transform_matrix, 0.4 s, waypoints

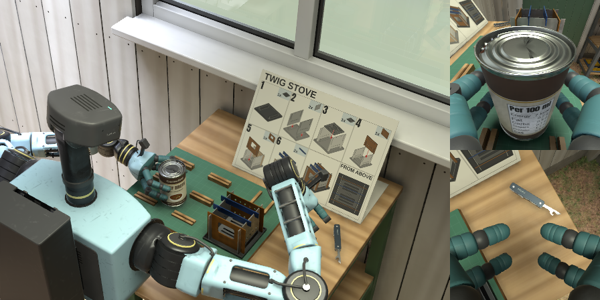R 478 -359 128, 44 -23 -87, -47 -88 -1, 28, tips 19 -21 109, 19 22 109, -19 22 109, -19 -22 109. L 416 37 74, 8 -96 -26, -100 -8 0, 64, tips 18 40 131, 19 -40 131, -19 -42 131, -19 42 131. Base. Camera -690 -845 1415, 64 41 -65, 56 -83 2
right matrix: 0.763 -0.471 0.443 0.478 -0.410 -0.882 -0.230 -0.359 0.499 -0.006 -0.866 0.128; gripper: 0.028; thumb: 0.019 -0.021 0.109; index: 0.019 0.022 0.109; middle: -0.019 0.022 0.109; ring: -0.019 -0.022 0.109
left matrix: 0.019 -0.997 0.076 0.416 -0.259 -0.078 -0.963 0.037 0.966 -0.001 -0.259 0.074; gripper: 0.064; thumb: 0.018 0.040 0.131; index: 0.019 -0.040 0.131; middle: -0.019 -0.042 0.131; ring: -0.019 0.042 0.131
base: 0.000 0.000 0.000

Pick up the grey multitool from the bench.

right matrix: 0.355 -0.912 0.204 0.495 -0.791 -0.409 -0.456 -0.375 0.499 0.001 -0.866 0.104; index: 0.019 0.023 0.109
left matrix: 0.020 -0.997 0.068 0.415 -0.256 -0.071 -0.964 0.037 0.967 0.002 -0.256 0.064; gripper: 0.049; thumb: 0.018 0.030 0.130; index: 0.019 -0.024 0.130; middle: -0.019 -0.025 0.130; ring: -0.019 0.025 0.130
